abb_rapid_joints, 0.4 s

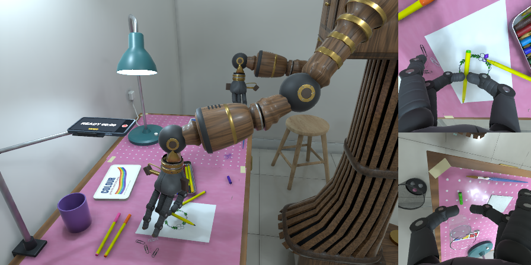R joints 1 -2 96 15 -95 -102, 461 -155 60, 3 29 -96, -23 93 27, 18, tips 0 -19 129, 23 98 133, 0 17 131, -23 95 136. L joints 32 22 44 11 -72 51, 601 511 32, 7 16 -99, -41 -90 -17, 2, tips 0 13 130, 23 -78 145, 0 -7 130, -23 -88 140. Torso joints 865. Camera 386 1080 625, 18 -86 -48, -98 -19 -4
T_ROB_R: MoveAbsJ [1.5,-2.3,96.0,14.6,-95.4,-101.6], vmax, fine, tool0;
T_ROB_R: g_MoveTo 17.9;
T_ROB_R: Set_thumb [0.0,-18.9,129.1];
T_ROB_R: Set_index [23.0,97.9,133.2];
T_ROB_R: Set_middle [0.0,16.7,130.6];
T_ROB_R: Set_ring [-23.0,94.7,136.0];
T_ROB_L: MoveAbsJ [31.8,22.2,43.6,11.2,-71.7,51.4], vmax, fine, tool0;
T_ROB_L: g_MoveTo 2.1;
T_ROB_L: Set_thumb [0.0,12.9,129.8];
T_ROB_L: Set_index [23.0,-78.2,145.3];
T_ROB_L: Set_middle [0.0,-6.9,130.5];
T_ROB_L: Set_ring [-23.0,-88.4,140.5];
Set_torso [864.5];

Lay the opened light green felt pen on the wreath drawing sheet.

T_ROB_R: MoveAbsJ [0.3,-0.7,102.2,16.5,-100.5,-100.0], vmax, fine, tool0;
T_ROB_R: Set_thumb [0.0,-18.2,129.2];
T_ROB_R: Set_index [23.0,102.0,130.0];
T_ROB_R: Set_middle [0.0,17.0,130.3];
T_ROB_R: Set_ring [-23.0,99.1,132.6];
T_ROB_L: MoveAbsJ [34.9,21.2,33.6,10.0,-64.5,50.2], vmax, fine, tool0;
T_ROB_L: g_MoveTo 0.0;
T_ROB_L: Set_thumb [0.0,4.9,124.8];
T_ROB_L: Set_index [23.0,-78.4,145.3];
T_ROB_L: Set_middle [0.0,4.2,123.9];
T_ROB_L: Set_ring [-23.0,-89.1,140.2];
